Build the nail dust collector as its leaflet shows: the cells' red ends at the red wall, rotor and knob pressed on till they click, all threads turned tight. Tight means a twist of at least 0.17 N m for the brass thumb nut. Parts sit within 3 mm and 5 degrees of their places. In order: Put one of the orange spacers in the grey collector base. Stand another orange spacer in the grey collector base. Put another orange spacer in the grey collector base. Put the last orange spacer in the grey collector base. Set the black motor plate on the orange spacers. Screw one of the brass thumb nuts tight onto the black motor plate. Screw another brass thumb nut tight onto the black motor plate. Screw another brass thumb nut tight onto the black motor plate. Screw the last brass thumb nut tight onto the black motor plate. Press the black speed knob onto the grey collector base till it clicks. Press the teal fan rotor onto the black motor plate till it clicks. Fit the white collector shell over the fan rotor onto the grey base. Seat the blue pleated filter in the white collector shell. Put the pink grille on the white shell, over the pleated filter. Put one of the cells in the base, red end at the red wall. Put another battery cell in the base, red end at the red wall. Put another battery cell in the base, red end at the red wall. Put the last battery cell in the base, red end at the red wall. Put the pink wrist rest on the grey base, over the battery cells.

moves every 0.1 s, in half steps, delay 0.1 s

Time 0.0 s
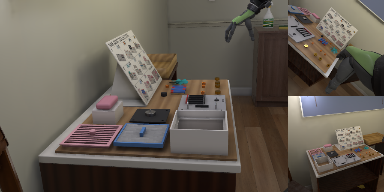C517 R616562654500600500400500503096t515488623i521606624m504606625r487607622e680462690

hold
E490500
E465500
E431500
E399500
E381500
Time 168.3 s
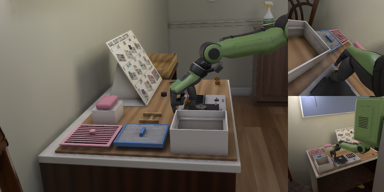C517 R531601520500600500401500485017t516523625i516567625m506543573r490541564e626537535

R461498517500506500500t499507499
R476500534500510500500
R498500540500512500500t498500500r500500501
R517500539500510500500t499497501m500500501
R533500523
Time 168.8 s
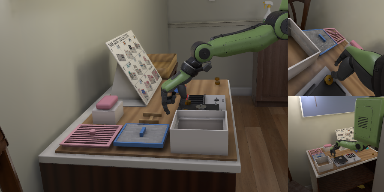C517 R525601526500600500400500491010t516530624i516567625m506543573r490541565e618534538

R539500503500500500500t500496501
R536502482500494500500t500495501
R530502472500492500500t502494501
R517502477t504495501
Rt505498500
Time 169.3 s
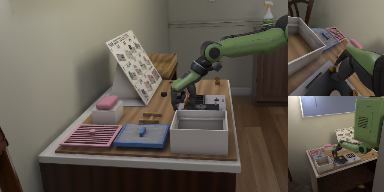C517 R533601525500600500401500489016t513525625i516567625m506543573r490541565e627538538

Rt501501500r500500501
hold
Rt499503500
Rt499503499
Rt499503499
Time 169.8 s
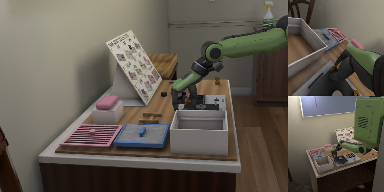C517 R533601524500600500401500489016t515525625i516567625m506543573r490541566e628538538

hold
R500498504t500496499i500507500
R506498515500502500500t500494499
R503500526500506500500t500494500m500500501
R485500531500510500500t500497501
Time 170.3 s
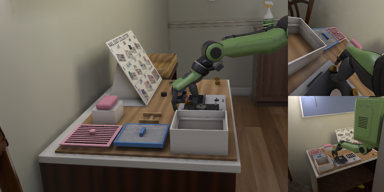C517 R534601526500600500400500490023t515521624i516573625m506543574r490541566e629538538

R468500525500508500500
R467500507500502500500
R479500487500496500500
R501500474500492500500
R516498471500492500500
